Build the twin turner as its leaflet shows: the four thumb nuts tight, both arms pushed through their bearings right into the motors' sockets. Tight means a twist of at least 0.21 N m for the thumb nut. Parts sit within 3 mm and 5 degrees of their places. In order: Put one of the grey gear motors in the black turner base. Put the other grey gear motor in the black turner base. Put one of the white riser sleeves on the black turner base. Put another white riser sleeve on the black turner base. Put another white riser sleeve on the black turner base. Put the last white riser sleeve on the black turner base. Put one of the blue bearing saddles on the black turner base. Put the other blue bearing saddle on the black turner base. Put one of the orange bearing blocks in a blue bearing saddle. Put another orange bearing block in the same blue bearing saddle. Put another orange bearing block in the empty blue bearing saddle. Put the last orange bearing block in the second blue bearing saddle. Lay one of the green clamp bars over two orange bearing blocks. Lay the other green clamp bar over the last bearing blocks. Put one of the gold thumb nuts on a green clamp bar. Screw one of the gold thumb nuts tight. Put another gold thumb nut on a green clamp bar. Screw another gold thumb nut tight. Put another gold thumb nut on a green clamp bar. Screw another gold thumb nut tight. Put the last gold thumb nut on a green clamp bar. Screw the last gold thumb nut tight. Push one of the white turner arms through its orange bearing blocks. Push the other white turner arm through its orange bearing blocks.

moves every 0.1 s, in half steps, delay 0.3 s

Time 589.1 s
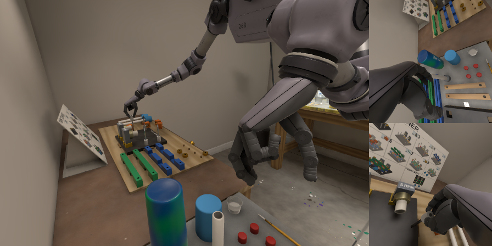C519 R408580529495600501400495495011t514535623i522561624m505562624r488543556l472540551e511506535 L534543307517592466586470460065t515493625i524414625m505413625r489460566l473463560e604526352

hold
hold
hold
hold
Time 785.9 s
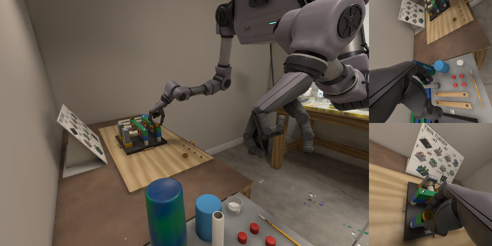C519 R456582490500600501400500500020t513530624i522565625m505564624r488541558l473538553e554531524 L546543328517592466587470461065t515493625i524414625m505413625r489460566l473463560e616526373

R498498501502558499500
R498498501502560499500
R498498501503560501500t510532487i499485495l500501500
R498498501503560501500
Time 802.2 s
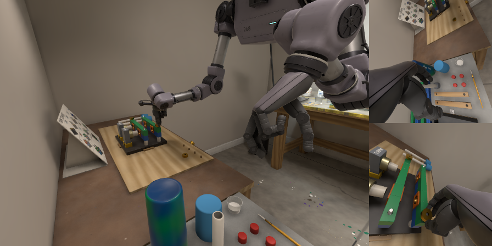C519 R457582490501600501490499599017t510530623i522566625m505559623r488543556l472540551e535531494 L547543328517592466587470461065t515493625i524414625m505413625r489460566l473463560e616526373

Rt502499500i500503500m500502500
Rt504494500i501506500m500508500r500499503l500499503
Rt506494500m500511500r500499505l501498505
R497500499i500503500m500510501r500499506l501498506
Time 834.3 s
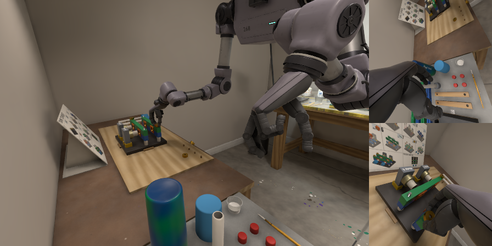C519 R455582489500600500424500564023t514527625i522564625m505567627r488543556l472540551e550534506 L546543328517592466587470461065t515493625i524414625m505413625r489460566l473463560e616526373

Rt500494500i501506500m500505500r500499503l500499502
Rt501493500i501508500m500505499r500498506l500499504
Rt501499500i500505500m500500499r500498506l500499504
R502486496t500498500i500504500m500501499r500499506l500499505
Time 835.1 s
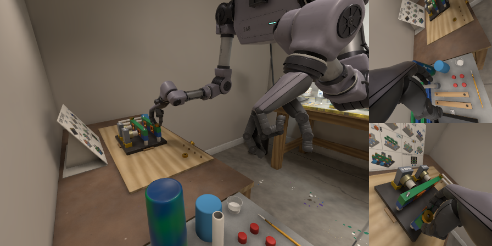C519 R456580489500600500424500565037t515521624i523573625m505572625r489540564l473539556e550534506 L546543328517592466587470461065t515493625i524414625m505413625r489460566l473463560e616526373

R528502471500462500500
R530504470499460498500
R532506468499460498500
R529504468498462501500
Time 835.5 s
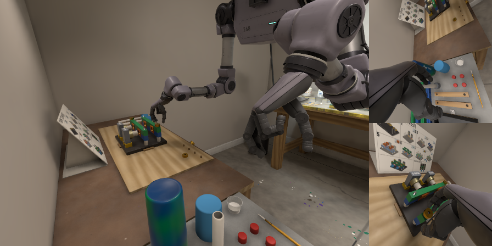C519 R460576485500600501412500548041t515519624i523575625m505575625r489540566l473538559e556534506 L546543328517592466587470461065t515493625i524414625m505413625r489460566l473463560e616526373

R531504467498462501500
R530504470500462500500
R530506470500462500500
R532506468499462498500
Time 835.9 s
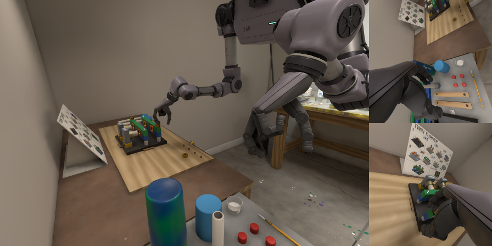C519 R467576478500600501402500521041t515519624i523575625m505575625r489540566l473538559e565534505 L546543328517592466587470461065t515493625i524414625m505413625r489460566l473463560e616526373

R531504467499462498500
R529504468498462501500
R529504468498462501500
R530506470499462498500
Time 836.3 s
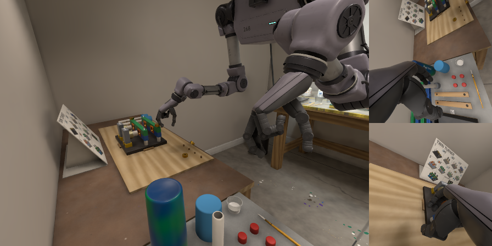C519 R473577471500600501400500493041t515519624i523575625m505575625r489540566l473538559e572533504 L546543328517592466587470461065t515493625i524414625m505413625r489460566l473463560e616526373

R530506470499462498500
R530506470499460498500
R528506471500462500500
R525508473500462500500
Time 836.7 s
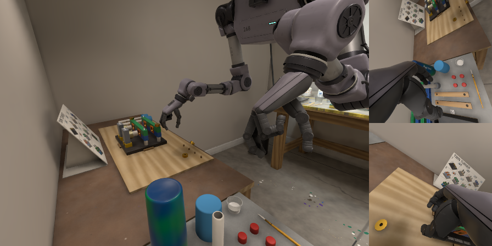C519 R480578464500600501406500465041t515519624i523575625m505575625r489540566l473538559e577532502 L546543328517592466587470461065t515493625i524414625m505413625r489460566l473463560e616526373

R523510474499462498500
R523512477499462498500
R521512478499462498500
R521514481499460498500
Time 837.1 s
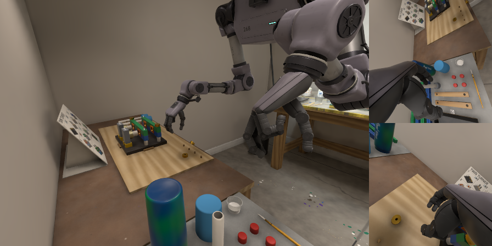C519 R485580459500600501418500443041t515519624i523575625m505575625r489540566l473538559e579531501 L546543328517592466587470461065t515493625i524414625m505413625r489460566l473463560e616526373

R516516481498462501500
R518522480500462500500
R521530478499462498500
R518538480499462498500
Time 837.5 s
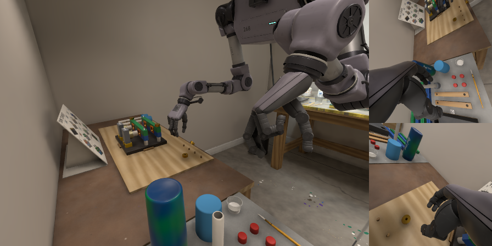C519 R489582454500600501437500422041t515519624i523575625m505575625r489540566l473538559e578531502 L546543328517592466587470461065t515493625i524414625m505413625r489460566l473463560e616526373

R516546484500462500500
R511548488500464500500
R505544494499470498500
R502534499499478498500
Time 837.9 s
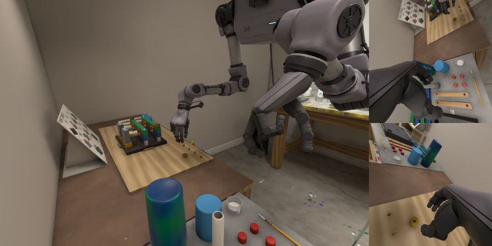C519 R494590449500600500465500406041t515519624i523575625m505575625r489540566l473538559e574532503 L546543328517592466587470461065t515493625i524414625m505413625r489460566l473463560e616526373

R500524500500484500500
R502514499500492500500
hold
hold
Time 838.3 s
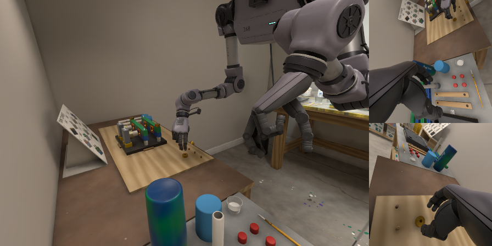C519 R495598448500600500484500401041t515519624i523575625m505575625r489540566l473538559e568533504 L546543328517592466587470461065t515493625i524414625m505413625r489460566l473463560e616526373

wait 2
R500518500
R498538501t500502500i500499500m500499500
R498542501498498501500t500505500i500496500m500495500
R498538501t500509500i499492500m500492500
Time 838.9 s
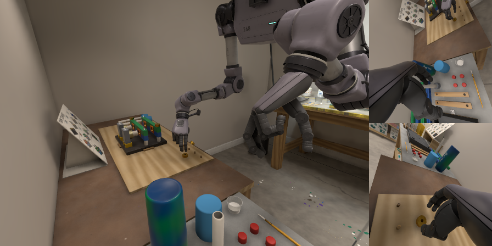C519 R495599448500600500486500401041t515519624i523575625m505575625r489540566l473538559e567533504 L546543328517592466587470461065t515493625i524414625m505413625r489460566l473463560e616526373

R500528500t500511500i499490500m500490500
R500520500t500503500i499491500m500495500
R500510500t500497500i500497500
R502506499t501506499m500497499
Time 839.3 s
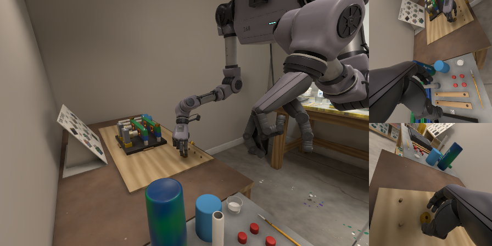C519 R495606448500600500487500401035t515522624i523573625m505572625r489540566l473538559e564534504 L546543328517592466587470461065t515493625i524414625m505413625r489460566l473463560e616526373

Rt502520495i500494498m500492497r500500498l500500498
Rt503528490i499488496m500488494r500500497
R500494500t503526491m500488495l500500497
R500468500500498500500i499485495m500486495r500500497
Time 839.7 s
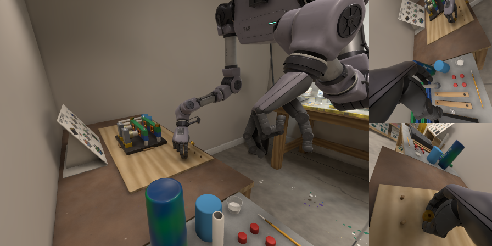C519 R495610448500600500487500401025t515526624i522566625m505565625r489540566l473538559e564534503 L546543328517592466587470461065t515493625i524414625m505413625r489460566l473463560e616526373

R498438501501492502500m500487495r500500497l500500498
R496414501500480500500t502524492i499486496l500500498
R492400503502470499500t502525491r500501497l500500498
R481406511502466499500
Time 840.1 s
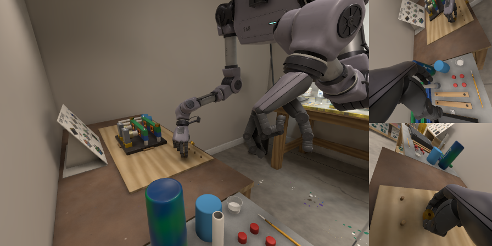C519 R495608448500600500488500401020t515529624i522566625m505564625r489540562l473538556e564534504 L546543328517592466587470461065t515493625i524414625m505413625r489460566l473463560e616526373

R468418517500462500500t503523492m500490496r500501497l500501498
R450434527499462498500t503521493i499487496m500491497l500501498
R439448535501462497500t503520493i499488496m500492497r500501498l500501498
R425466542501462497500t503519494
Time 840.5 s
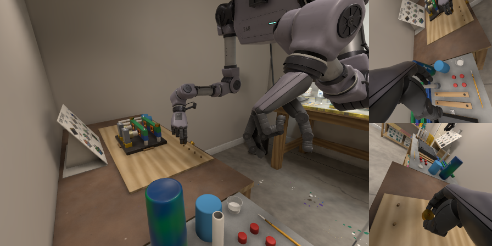C519 R493589449499600500506500400019t514529624i522566625m505562624r488541559l473538554e562534506 L546543328517592466587470461065t515493625i524414625m505413625r489460566l473463560e616526373

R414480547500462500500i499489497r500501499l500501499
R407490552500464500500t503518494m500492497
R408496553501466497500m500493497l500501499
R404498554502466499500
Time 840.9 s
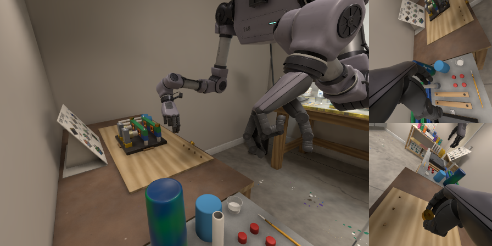C519 R481578456500600500533500406020t514529624i522565625m505563625r488542556l473539552e542532513 L546543328517592466587470461065t515493625i524414625m505413625r489460566l473463560e616526373

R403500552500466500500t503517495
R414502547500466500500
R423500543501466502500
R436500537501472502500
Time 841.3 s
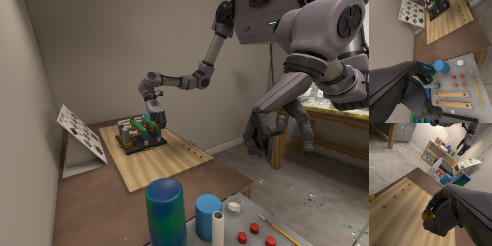C519 R462576467500600500556500417020t514529624i522566625m505563625r488543556l472540551e519525515 L546543328517592466587470461065t515493625i524414625m505413625r489460566l473463560e616526373

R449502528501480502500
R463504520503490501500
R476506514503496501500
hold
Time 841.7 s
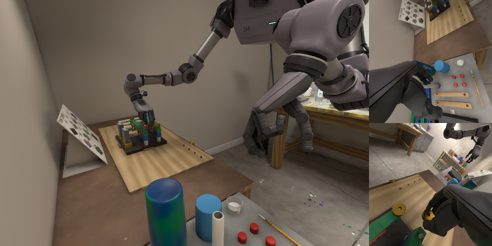C519 R447577475500600499572499431020t515529624i522566625m505562625r488543556l472540551e501514506 L546543328517592466587470461065t515493625i524414625m505413625r489460566l473463560e616526373

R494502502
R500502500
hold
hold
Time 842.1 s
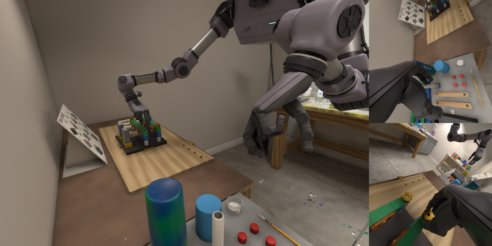C519 R440578479501600500577499436020t515529624i522566625m505562625r488543556l472540551e494507501 L546543328517592466587470461065t515493625i524414625m505413625r489460566l473463560e616526373

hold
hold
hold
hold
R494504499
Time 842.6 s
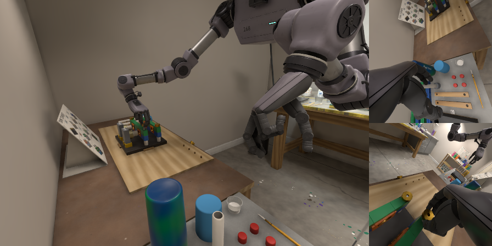C519 R440578479500600500577500436020t515529624i522566625m505562625r488543556l472540551e494507501 L546543328517592466587470461065t515493625i524414625m505413625r489460566l473463560e616526373

R491508497
R492510496
R499510498t501518495
R500510500
R500508500
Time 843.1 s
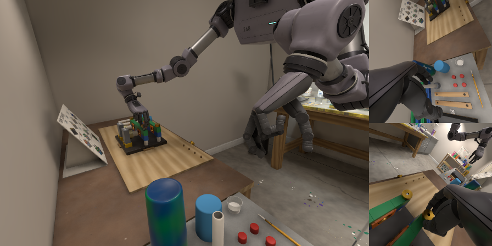C519 R439579479500600500577500436020t515529624i522566625m505562625r488543556l472540551e492506499 L546543328517592466587470461065t515493625i524414625m505413625r489460566l473463560e616526373

R500504500
hold
hold
R499498498t503518494i499490497m500494498
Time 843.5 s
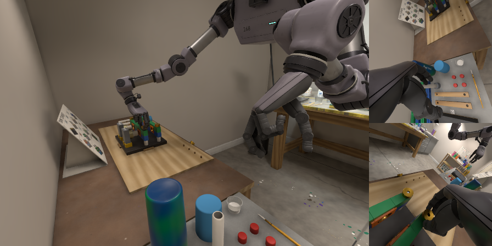C519 R438581479500600500577500436020t514529624i522566625m505562625r488543556l472540551e491504497 L546543328517592466587470461065t515493625i524414625m505413625r489460566l473463560e616526373

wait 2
R499502498t503517495m500495498
R499506498
Ri499491497
Ri499490497
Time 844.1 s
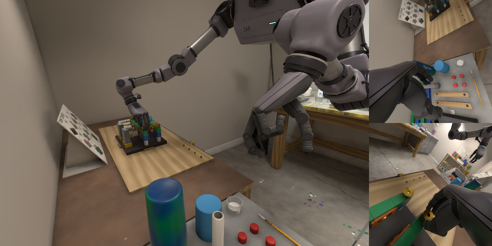C519 R438581479500600500577500436020t514529624i522565625m505562625r488543556l472540551e490504497 L546543328517592466587470461065t515493625i524414625m505413625r489460566l473463560e616526373

hold
Rt502519494i499489497m500494498
Rt502515496i499491498m500495499
R502502499t500505499i500497499m500498499
R502500499t500499500i500501500m500501500
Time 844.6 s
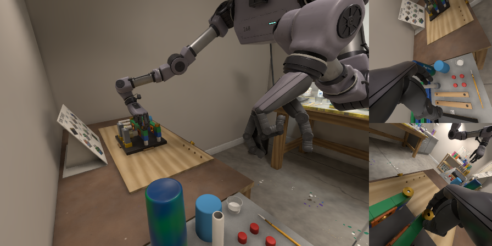C519 R438581479500600500577500436020t515529624i522565625m505562625r488543556l472540551e490502496 L546543328517592466587470461065t515493625i524414625m505413625r489460566l473463560e616526373

R504498502
R505498504501498502500t500499500i500501500m500501500
R505500504i500501500m500501500
Rt500498500i500503500m500503500
R501500502t501494500i501507500m500509500r500499503l500499502
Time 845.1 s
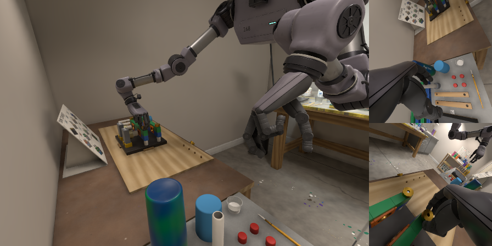C519 R438581479500600500577500436023t515527624i522567625m505563625r488543556l472540551e491504497 L546543328517592466587470461065t515493625i524414625m505413625r489460566l473463560e616526373

Rt501501500i500499500m500501500r500497510l501497509
Rt500502500i500496500m500501500
Rt500502500i500496500m500501500
Ri500495500m500502500
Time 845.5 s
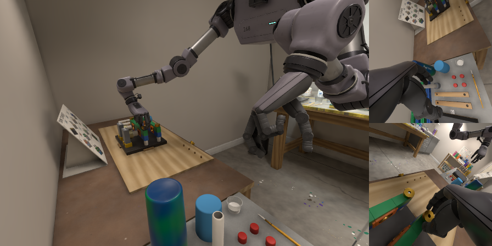C519 R439581479500600501578501437030t515524625i523570625m505567625r488542556l472540551e492506498 L546543328517592466587470461065t515493625i524414625m505413625r489460566l473463560e616526373

Ri500496500
Rt500506499i500499500m500498500
Rt501519495i500494498m500492498r500501498l500501498
Rt503529490i499488495m500487495r500500497l500500497
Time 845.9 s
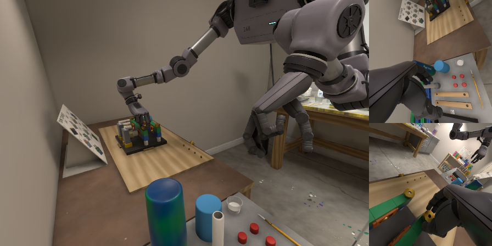C519 R439581480500600501578501437029t515524625i522566625m505570625r489540566l473537560e492506498 L546543328517592466587470461065t515493625i524414625m505413625r489460566l473463560e616526373

Rt504531488i499485494m500487494r500500497
Rt504531488i499483494m500488495r500500497l500500498
Rm500489496r500500497l500500498
Rr500500497l500500498
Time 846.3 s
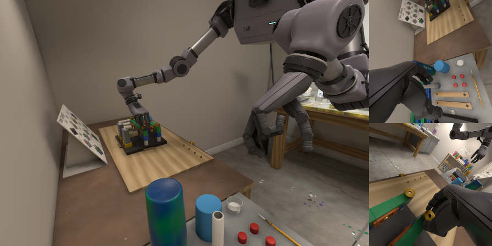C519 R439581480499600501578501437022t514528624i522565625m505565624r489540564l473538558e492505498 L546543328517592466587470461065t515493625i524414625m505413625r489460566l473463560e616526373

Rt505530488r500501497l500500498
Rt505529489i499485495m500490496r500501497l500501498
hold
R502502499t504528489r500501498l500501498
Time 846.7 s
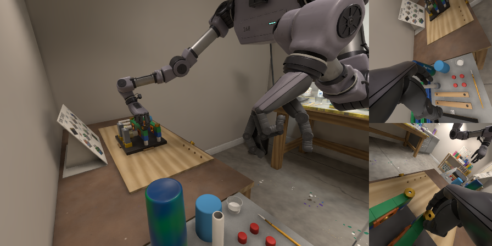C519 R439581480499600501577501437021t514529624i522565625m505564624r489540560l473537555e492505498 L546543328517592466587470461065t515493625i524414625m505413625r489460566l473463560e616526373

Rt504527490m500491497
Rr500501499l500501498
Rr500501499
Rl500501499
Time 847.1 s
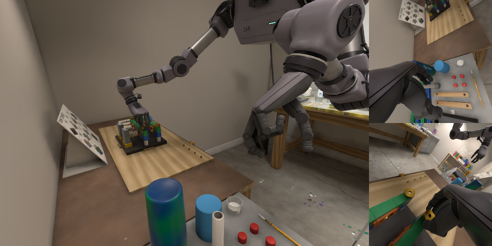C519 R439581480499600501578501437021t514529624i522565625m505564624r488541557l473538553e492505498 L546543328517592466587470461065t515493625i524414625m505413625r489460566l473463560e616526373

R502502499500508500500
R500502500500542500500t504526491i499486496l500501500
R500502500500580500500
R502502499498604501500
R502502499498608501500t504524491
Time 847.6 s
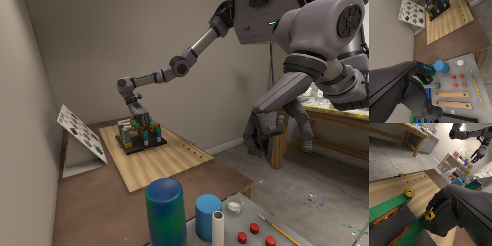C519 R439581480499600501576501435021t514529624i522565625m505564624r488543556l472540551e492506499 L546543328517592466587470461065t515493625i524414625m505413625r489460566l473463560e616526373

R502502499498608501500t504524492m500492497
R502502499497610502500t504523492
R502502499497610502500i499486496
R502502499497610502500
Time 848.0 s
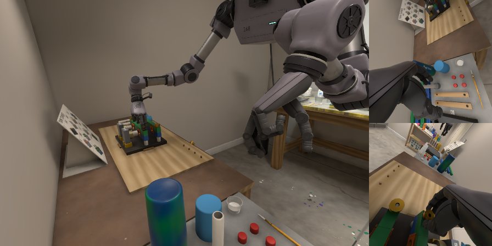C519 R439581480500600502530502405021t515529624i522565625m505565624r488543555l472540551e507517519 L546543328517593466587470461065t515493625i524414625m505413625r489460566l473463560e616526373

R501502497499610503500
R501502497499610503500
R499502498499610503500
R500502500501612502500t504522493i499487496m500493497
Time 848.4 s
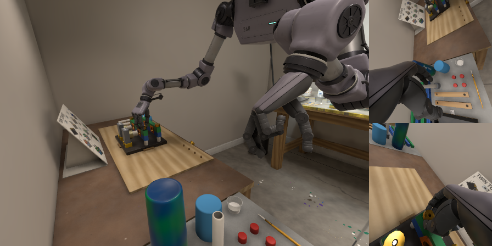C519 R439581479501600501445501416021t515529624i522565625m505565624r488543555l472540551e525524529 L546543328517593466587470461065t515493625i524414625m505413625r489460566l473463560e616526373

R499502498503612501500
R500502500503612501500t504521493
R500502500503608501500
R500502500503608501500
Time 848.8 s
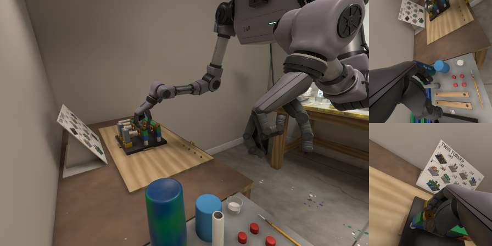C519 R439581479501600499402500480021t515529624i522565625m505565624r488543555l472540551e538531516 L546543328517592466587470461065t515493625i524414625m505413625r489460566l473463560e616526373

R500500500503610501500t503522492i499486495m500492497
R500500500503610501500
R500500500503612501500t503523492i499485495
R498500501502606499500t502519494i499488497m500493498
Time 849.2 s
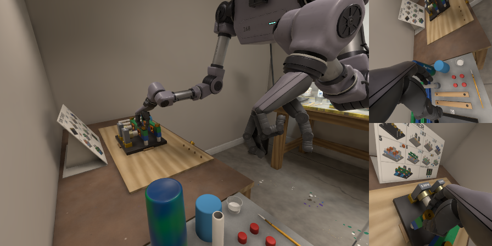C519 R439581479500600499412501548021t516529624i522565625m505565624r488543555l472540551e535531497 L546543328517592466587470461065t515493625i524414625m505413625r489460566l473463560e616526373

R501500502502582499500t501507498i500495499m500497499
R501500502502556499500t501500500i500501500m500501500
R501500502502528499500t501499500
R501500502502504499500i500501500m500501500
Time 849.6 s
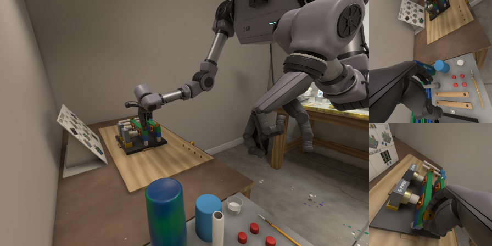C519 R439581479499600499482501598021t515529624i522565625m505565624r488543555l472540551e520524483 L546543328517592466587470461065t515493625i524414625m505413625r489460566l473463560e616526373

R498500501502460499500t501500500i500501500m500501500
R500500500499418498500t500498500i500503500m500503500
R503502501500396500500t500497500m500503500
R500500500500390500500t500498500
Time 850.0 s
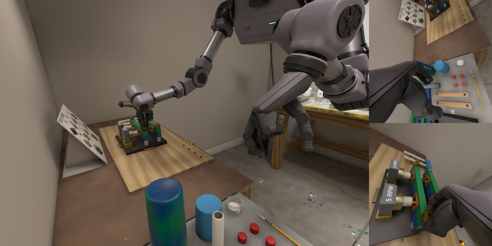C519 R439581479499600500506500600025t515527624i522567625m505566624r488543555l472540551e514520480 L546543328517592466587470461065t515493625i524414625m505413625r489460566l473463560e616526373

R500500500500392500500t500498500r500498504l500498503
R500498500501390502500r500497506l501498505
R503500501499388503500t499499500m500501501r500497507l501498506
R500498500498390501500r500499506l500499505
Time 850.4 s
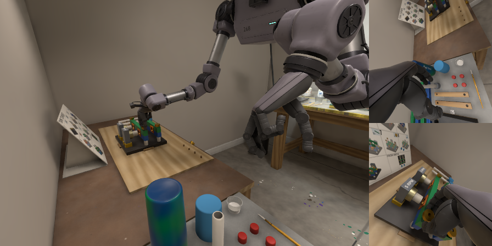C519 R439582479501600500444500583030t516524624i523570625m505569624r488543555l472540551e529529489 L546543328517592466587470461065t515493625i524414625m505413625r489460566l473463560e616526373

R498498501498388501500r500500504
R498498501498392501500r500501503l500500502
R500498500497390499500
R500498500497392499500
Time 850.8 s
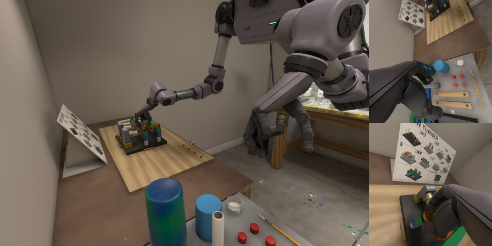C519 R439582479500600501401500517032t515523624i523570625m505570625r489539563l473538557e539532506 L546543328517593466587470461065t515493625i524414625m505413625r489460566l473463560e616526373

R500498500497390499500
R498498501499392498500
R498496501499392498500
R497496499498388497500
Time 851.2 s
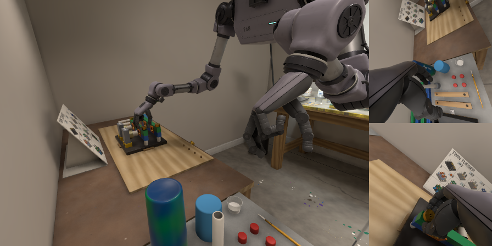C519 R439582479500600501413501450032t515523624i523570625m505570625r489540566l473538559e533528524 L546543328517593466587470461065t515493625i524414625m505413625r489460566l473463560e616526373

R498496501498392497500
R499496498498392497500
R499498498499390498500
R498498497501394497500t500501500i500498500m500499500
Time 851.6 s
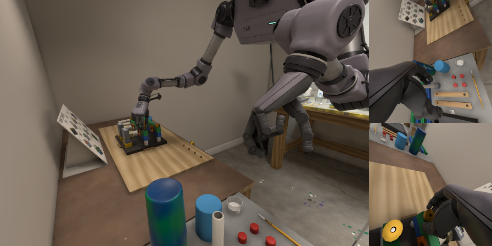C519 R439582480499600502484502401032t515523624i523570625m505570625r489540566l473538559e517521526 L546543328517592466587470461065t515493625i524414625m505413625r489460566l473463560e616526373

R501496497501416497500t500504500i500495500m500495500
R502494496501444497500
R503498501502470499500t500504500i500495500m500495500
Rt500499500i500499500m500499500
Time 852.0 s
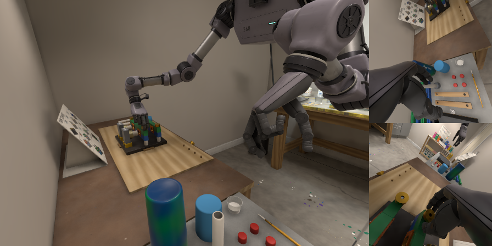C519 R439582480498600500558501418031t515523624i523570625m505570625r489540566l473538559e498512508 L546543328517592466587470461065t515493625i524414625m505413625r489460566l473463560e616526373

Rt501511497i500494498m500495498r500500499l500500499
Rt502522493i499489496m500490495r500500497l500500497
R500498500502504499500m500491496
R500500500500538500500t502519494i499490497r500500497l500500498
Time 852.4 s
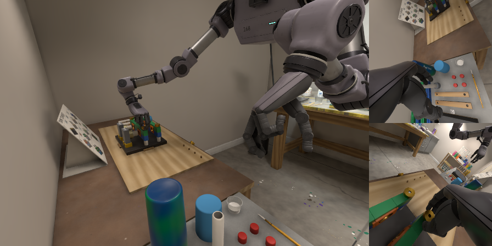C519 R439582480499600500577501436025t515526624i522566626m505566626r489540566l473538559e492506499 L546543328517592466587470461065t515493625i524414625m505413625r489460566l473463560e616526373

R498500501500578500500r500500497l500500498
R501498502498600501500t503520494i499489497l500500498
R500498500498606501500t504522493i499488497m500491497r500500497l500500498
R502498499498608501500t504524492i499487496m500490496l500501498
